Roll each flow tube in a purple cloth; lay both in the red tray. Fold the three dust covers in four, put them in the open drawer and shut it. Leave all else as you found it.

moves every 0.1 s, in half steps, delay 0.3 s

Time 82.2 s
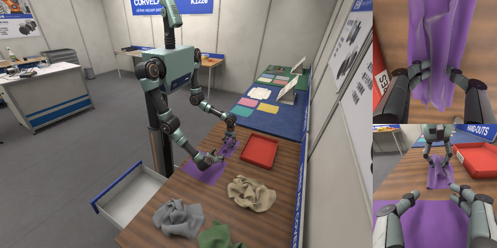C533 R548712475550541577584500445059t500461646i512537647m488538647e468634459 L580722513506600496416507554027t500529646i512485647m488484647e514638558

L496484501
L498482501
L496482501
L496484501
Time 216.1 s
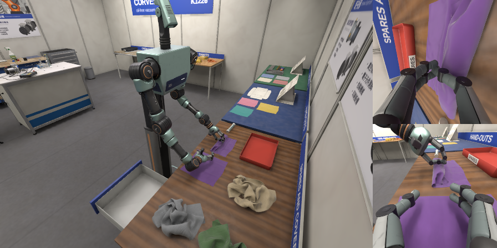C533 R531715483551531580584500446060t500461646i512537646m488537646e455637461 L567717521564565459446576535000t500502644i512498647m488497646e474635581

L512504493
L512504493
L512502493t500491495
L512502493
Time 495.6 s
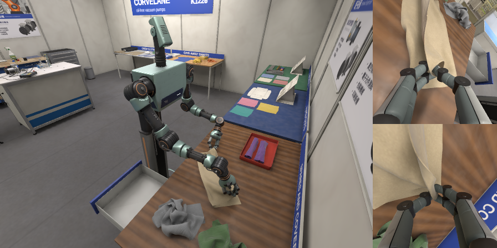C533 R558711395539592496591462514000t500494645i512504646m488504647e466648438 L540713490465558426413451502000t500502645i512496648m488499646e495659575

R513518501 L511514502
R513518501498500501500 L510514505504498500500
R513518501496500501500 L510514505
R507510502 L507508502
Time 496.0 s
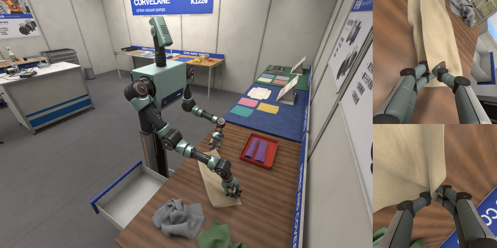C533 R562716395538592494592464515000t500494645i512505646m488504647e471645437 L543716491466560428413450500000t500502645i512496648m488499646e497659574

hold
hold
hold
hold
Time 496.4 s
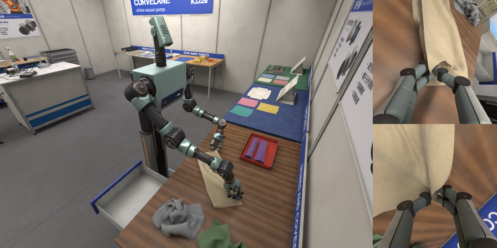C533 R564720395537593493592465516000t500494645i512505646m488504647e475641435 L545719491466561429413450498000t500502645i512496648m488499646e499659572

hold
hold
hold
hold
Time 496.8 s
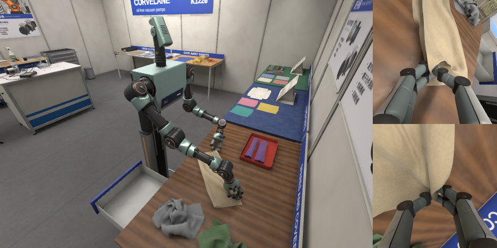C533 R564720395537593493592465516000t500494645i512505646m488504647e475641435 L545719491466562429413450498000t500502645i512496648m488499646e499659572

hold
Rt500525484i500481490m500480489 L500500500t500476484i500523487m500517490
Rt500515491i500490494m500489494 L503500501t500487491i500513492m500508495
Rt500498498i500504499m500504499 L504500500t500505498i500497497m500493499
Rt500489500i500511500m500512500 L503500503t500515500i500488498m500486500
Rt500487501i500512501m500514501 L501500502t500516501i500487499m500484501
Rt500489501i500510501m500512501 Lt500513501i500489500m500487501
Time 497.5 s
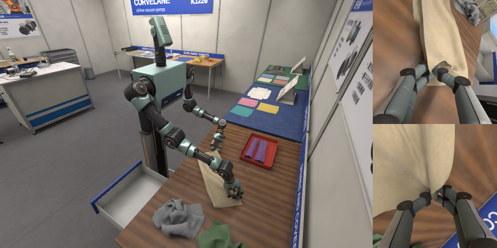C533 R564720395537593493592465516000t500494645i512505646m488504646e475641435 L545719491466561429413450498000t500502645i512496648m488499646e500659572

Rt500496500i500504500m500505500 Lt500504501i500495501m500494501
Ri500501500m500501500 Li500499501m500499501
Rt500501500m500499500
Lt500499500i500501500m500501500
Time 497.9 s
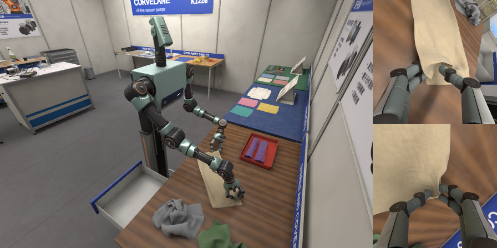C533 R564720395537593492592465516016t500483646i512516646m488516647e475641435 L546719491466561429413450498017t500518645i512484646m488484646e500659572

hold
R496496501
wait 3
R500494494 L498496511
R501492485 L497494520
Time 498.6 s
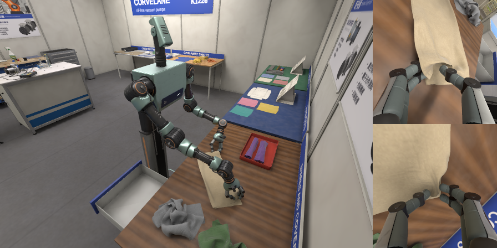C533 R564720395537593493592465516017t500482645i512517646m488517647e475642436 L546719491466562429413450498018t500518646i512483647m488483647e500659572

R501490480 L497494525
R499490481 L497494525
R499490481 L498494522
R499490481 L496492523
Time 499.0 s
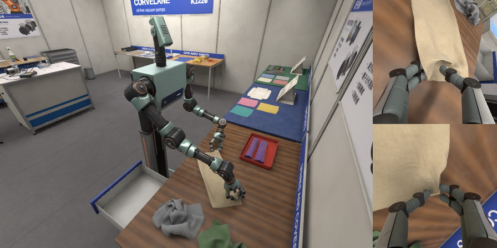C533 R564719393537593492592465516017t500482645i512517646m488517647e476641434 L546719494466562429413450498018t500518646i512483647m488483647e500659574

R498492479 L497492525
R499488481 L497490525
R494474485 L498478522503502497500
R491460488 L497462520503504492500
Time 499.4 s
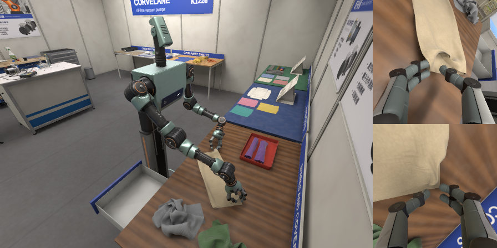C533 R565717388537593493592465516017t500482645i512517646m488517647e477638431 L546718499467562429413450498018t500518646i512483647m488483647e500658579

R486454491 L495456521503506490500
R486454491 L495456521501506491500
R487454488 L497454520501506491500
R487458490 L498458518502506493500
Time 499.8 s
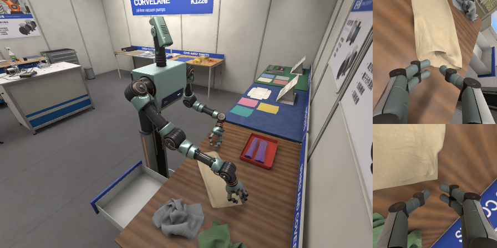C533 R564711385537593493592465516017t500482645i512517646m488517647e476638430 L546712504467564431411454499018t500518646i512483647m488483647e500655586

R492474495 L498474511502504495500
hold
R498498501
hold
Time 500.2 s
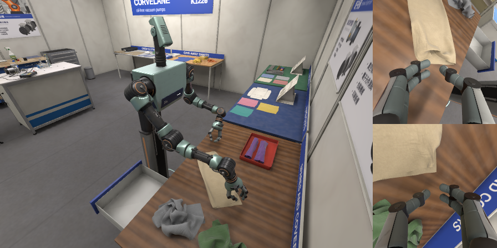C533 R561702383537593492592465516017t500482645i512517646m488517647e473641430 L545703509468567433409459502018t500518646i512483647m488483647e501651595

R498496501501498502500t500495500i500504500m500504500 L499496498t500504500i500496500m500496500
R500488504498486505500t500487500i500513500m500513500 L510488494502504493500t500512500i500488500m500488500
R499478509497472508500t500486500i500513500m500514500 L521478488505508485500t500514500i500487500m500486500
R500474511495466510500i500510500m500510500 L526474484507508484500i500490500m500490500
R500474511495466510500t500496500 L528472483507508484500
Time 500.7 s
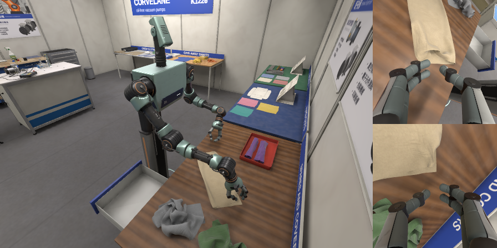C533 R561702383536593493592465516019t500482645i512518646m488517647e473641429 L546703509469567433409460502019t500519646i512483647m488483647e501651595

R498476511496466512500 L528472483507508484500
R498474511496466512500 L528472483508508482500
R498476511495466510500 L526474485509508484500
R500474511495466510500 L526472484507510484500
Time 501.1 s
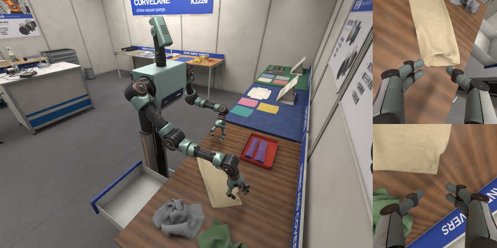C533 R561697385531595498588472538045t500468645i512530646m488530647e476638429 L551698505472573438405470506045t500532646i512470647m488470647e505652591

R499476509495466510500 L524474484507508484500
R498476511495466510500 L526474484506508483500
R498474511495466510500 L526474484506508483500
R499474513496466512500 L526474485509508484500
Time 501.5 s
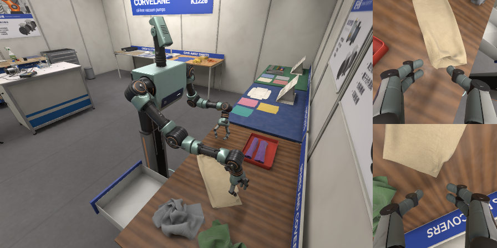C533 R562692387522597501577481561046t500468645i512531646m488531647e480634428 L558693502478580444402481511046t500532646i512469647m488469647e509654584

R498474511496466512500 L526474485509508484500
R498476511495466510500 L526474484507508484500
R500476511495466510500 L526474484506508483500
R498476511495466510500 L526474484506508483500
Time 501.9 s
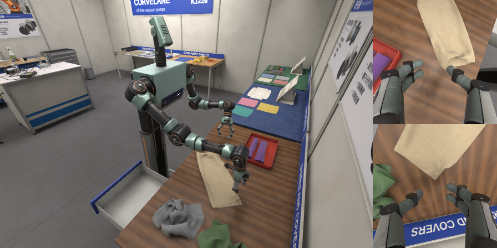C533 R562687390514599503559490580046t500468645i512531646m488531647e484629428 L564688498485585450402493517046t500532646i512469647m488469647e512656576

R498474511495466510500 L526472484507508484500
R499476513495468510500 L523474482508508486500
R499480515496468506500 L521482472511508489500
R500486517499468503500 L516488459512508493500
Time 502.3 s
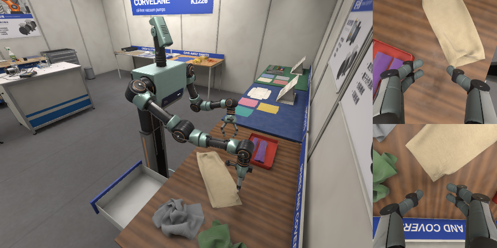C533 R562682392505600502537497593046t500468645i512531646m488531647e488624429 L571682495493589455403504523046t500532646i512469647m488469647e515657567

R500490517500468500500 L512486453511508496500
R502488516500468500500 L512486453512508498500
R501488519500468500500 L512486454514508497500
R502486521500468500500 L514488454514508497500
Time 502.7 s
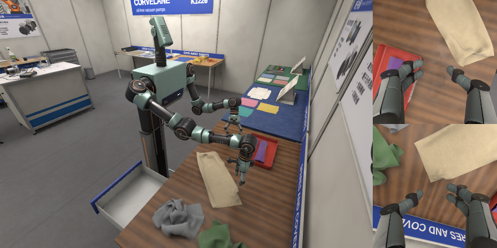C533 R562679395499600500512500599046t500468645i512531646m488531647e491622431 L576679489498592462405510529046t500532646i512469647m488469647e518657553

R501488519500468500500 L512488454512508498500
R504488520500468500500 L513486452512508498500
R501488519500468500500 L514486454512508498500
R501488519500468500500 L512488454512508498500
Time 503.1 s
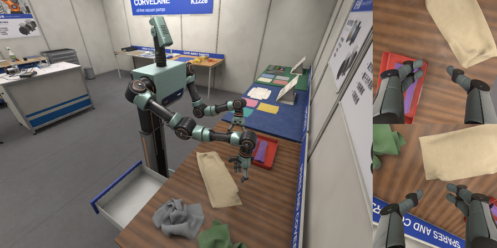C533 R563676399500600500488500599046t500468645i512531646m488531647e491623433 L580676478497596471407508536046t500532646i512469647m488469647e520653535

R501488519500468500500 L512488454511508496500
R503488518500468500500 L514486454513508495500
R503488518500468500500 L512488454514508497500
R503488518500468500500 L512488453512508498500
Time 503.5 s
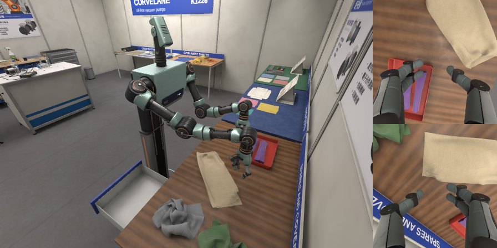C533 R564674403500600500464500593046t500468645i512531646m488531647e492623436 L583674468497598480410506543046t500532646i512469647m488469647e524646522

R501488519500468500500 L512488454511508496500
R502486521500468500500 L514486454511508496500
R502486521500468500500 L512486454512508498500
R500490517500470500500 L512488459510506498500
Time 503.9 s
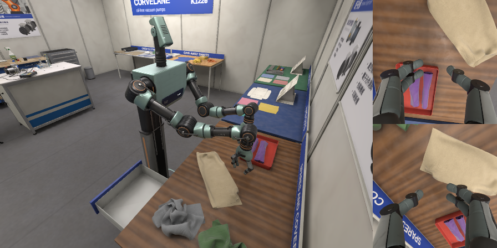C533 R566672407500600500442500581046t500468645i512531646m488531647e493623438 L586672458498600490413503549046t500532646i512469647m488469647e527637511

R500494511500482500500 L508492476506504498500
hold
L496498501
R497496503500500500500
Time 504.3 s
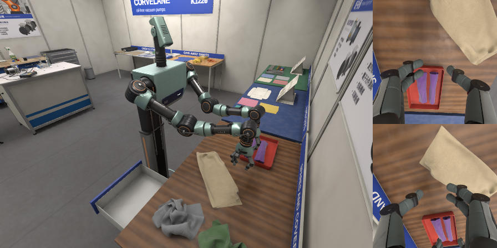C533 R566670410500600499424500565046t500468645i512531646m488531647e493623441 L590670448499600500416500554046t500532646i512469647m488469647e533624503

hold
hold
L499498503
L498496505
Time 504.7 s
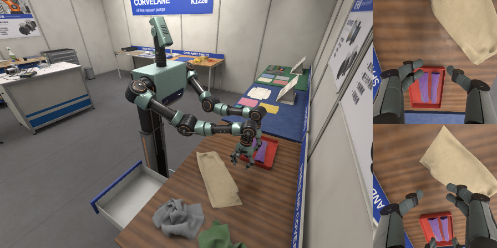C533 R567670411500600500422500563046t500468645i512531646m488531647e493623441 L590669447500600500416500555046t500532646i512469647m488469647e533623502

hold
hold
hold
B500502498
B498508491
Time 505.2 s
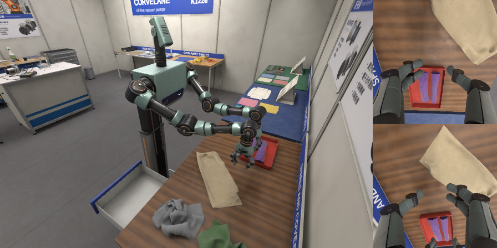C533 R567670411500600500422500563046t500468645i512531646m488531647e493623441 L590669447500600500416500555046t500532646i512469647m488469647e533623502

B495518480
B492527469
B490535461
B488543452
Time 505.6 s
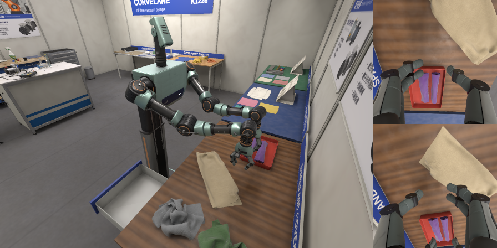C533 R565670410500600500424500565046t500468645i512531646m488531647e493623442 L589669446500600500417500556046t500532646i512469647m488469647e534623503

B486550444
B486555439
B485561432
B485562430
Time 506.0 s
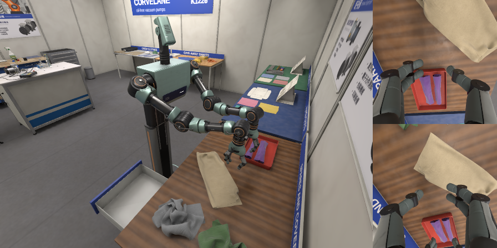C533 R556669412500600500433500574046t500468645i512531646m488531647e489623451 L584669445500600500425500566046t500532646i512469647m488469647e536624507

B484565427
B484566426
B484566425
B484563429
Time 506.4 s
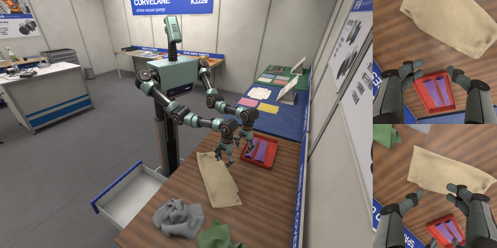C533 R542670417500600500450500586046t500468645i512531646m488531647e485623468 L577669443500600500441500580046t500532646i512469647m488469647e542623514

B485559434
L497500499 B486556437
B488549444
B489543451
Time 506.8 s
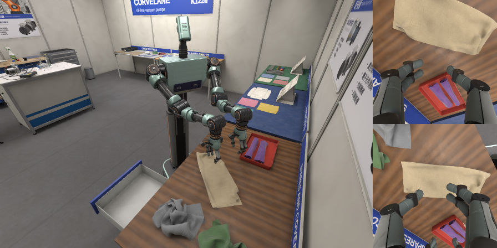C533 R527669427499600500472500596046t500468645i512531646m488531647e484623493 L567669443500600500462500593046t500532646i512469647m488469647e552623520

B490535460
B492526470
B495517480
B497509489
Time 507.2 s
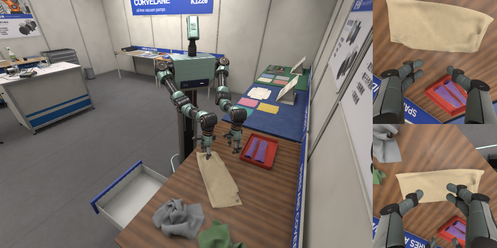C533 R521670433499600500486500599046t500468645i512531646m488531647e486623503 L562669444500600500476500597046t500532646i512469647m488469647e557623522

hold
hold
hold
hold
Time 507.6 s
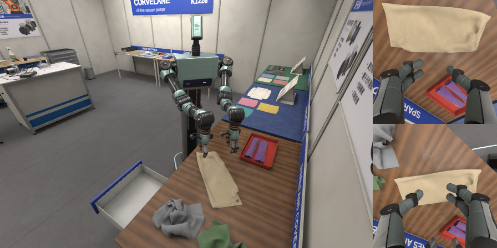C533 R518669436499600500491500600046t500468645i512531646m488531647e488623509 L560669444500600500481500598046t500532646i512469647m488469647e560623523

hold
hold
hold
hold
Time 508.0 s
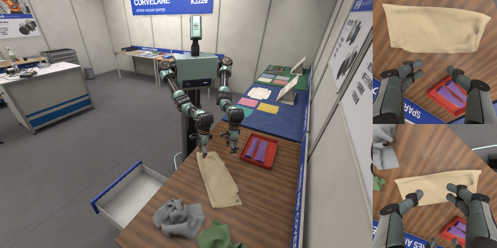C533 R517670436499600500491500600046t500468645i512531646m488531647e488623509 L559669444500600500481500598046t500532646i512469647m488469647e560623523

hold
R499498503
R500506504e499502496 L500506504e503504497
R500518504e499516496 L500518504e503516497
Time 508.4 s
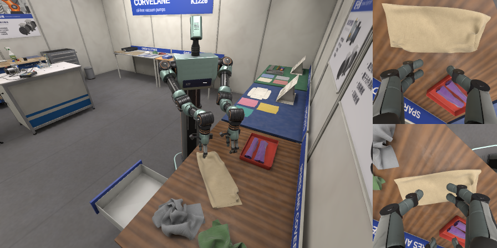C533 R518670436499600500491500600046t500468645i512531646m488531647e488623509 L559669444500600500481500598046t500532646i512469647m488469647e560623523

R499532503e499530496 L500532504e503530497
R499542503e498536494 L501542502e503536497
R499552503e499540496 L501552502e503538497
R499544503e499536496 L499544503e503536497
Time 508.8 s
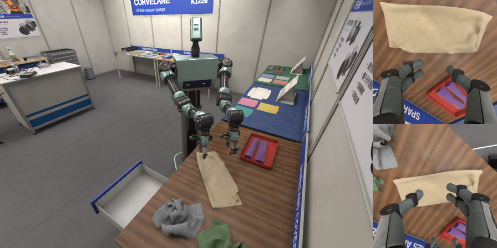C533 R517673436499600500491500600046t500468645i512531646m488531647e488625509 L559672444500600500481500598046t500532646i512469647m488469647e560626523

R500538504e499536496 L500538504e503536497
R500536504e499534496 L500536504e503534497
R500538504e499534496 L499538503e503534497
R499536503e498534494 L499536503e502534495
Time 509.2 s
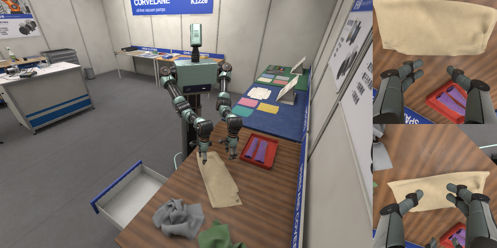C533 R517684436499600500491500600046t500468645i512531646m488531647e488635509 L559683444500600500481500598046t500532646i512469647m488469647e560635524

R499538503e498536494 L501538502e503536497
R499538503e499536496 L501538502e503536497
R499538503e499536496 L500536504e503536497
R499536503e499534496 L500536504e503534497
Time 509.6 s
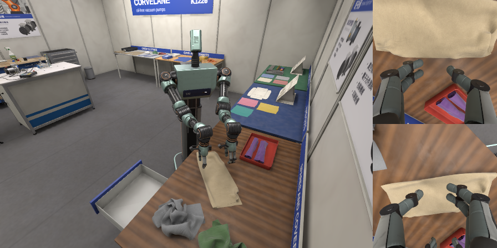C533 R517692436499600500491500600046t500468645i512531646m488531647e488644509 L559692444500600500481500598046t500532646i512469647m488469647e560644524

R499534503e499532496 L499536503e503534497
R499528503e500532494 L499528503e502532495
R499514503e500522494 L499514503e502522495
hold
